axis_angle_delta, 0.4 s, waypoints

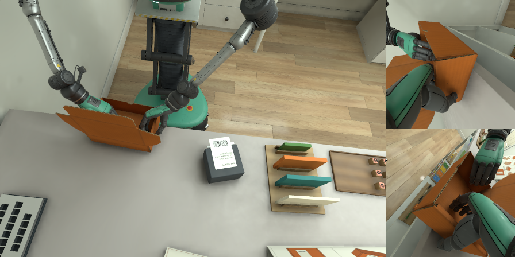R 563 -173 871, 24 -6 -97, 3 100 -5, 74, tips 15 2 125, 20 91 125, 4 91 125, -13 87 122, -28 89 109. L 605 28 888, 73 -6 -68, 16 98 9, 12, tips 17 -42 122, 21 -70 124, 4 -66 124, -12 -65 120, -27 -70 110. Base. Camera 964 165 1689, -45 1 -89, -9 99 6

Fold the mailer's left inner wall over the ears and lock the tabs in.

right position: 0.0 -0.2 -1.0; rotation: -0.99 0.09 -0.07 1.7; gripper: 7.4; thumb: 0.0 0.0 0.0; index: 0.2 0.1 0.1; middle: 0.0 0.0 0.0; ring: 0.0 0.0 0.0; little: 0.0 0.0 0.0
left position: 0.0 -0.4 0.2; rotation: -0.81 0.01 -0.58 0.3; gripper: 0.1; thumb: 0.1 -2.7 -1.4; index: 0.0 1.6 -0.3; middle: 0.0 0.9 -0.2; ring: 0.0 0.3 0.0; little: 0.0 0.2 0.0
base: 0.0 0.0 0.0
